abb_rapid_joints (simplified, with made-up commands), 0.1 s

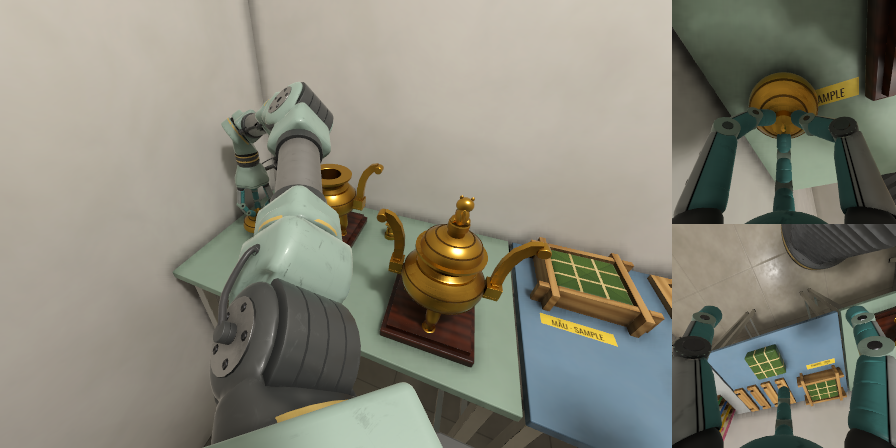R joints 117 17 -86 89 -108 126 122, 452 -32 287, 0 0 -100, 0 100 0, 142, tips 0 -82 147, 71 41 147, -71 41 147. L joints 136 66 85 59 -103 -82 56, 19 809 58, 0 -1 -100, 88 -48 0, 21, tips 0 18 146, 16 -9 146, -16 -9 146. Torso joints 249. Base. Head 74 37. Camera 49 87 519, 22 77 -60, 96 -28 0
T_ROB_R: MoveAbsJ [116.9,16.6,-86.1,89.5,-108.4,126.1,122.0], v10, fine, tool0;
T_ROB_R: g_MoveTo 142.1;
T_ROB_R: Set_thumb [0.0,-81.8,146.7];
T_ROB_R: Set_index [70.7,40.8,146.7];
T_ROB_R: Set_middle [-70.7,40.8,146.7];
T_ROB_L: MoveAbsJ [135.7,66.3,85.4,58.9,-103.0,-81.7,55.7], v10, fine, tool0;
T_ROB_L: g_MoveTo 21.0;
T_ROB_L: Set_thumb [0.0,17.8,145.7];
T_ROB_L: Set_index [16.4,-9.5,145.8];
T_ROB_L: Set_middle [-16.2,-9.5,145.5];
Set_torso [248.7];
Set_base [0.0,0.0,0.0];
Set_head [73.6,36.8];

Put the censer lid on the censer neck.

T_ROB_R: MoveAbsJ [116.9,16.7,-86.1,89.6,-108.4,126.1,122.0], v10, fine, tool0;
T_ROB_L: MoveAbsJ [138.3,64.1,81.1,59.4,-101.7,-85.2,56.8], v200, fine, tool0;
T_ROB_L: g_MoveTo 5.8;
T_ROB_L: Set_thumb [0.0,-4.2,132.8];
T_ROB_L: Set_index [-11.1,6.5,126.3];
T_ROB_L: Set_middle [10.3,6.5,126.0];
Set_base [-0.1,0.0,0.0];
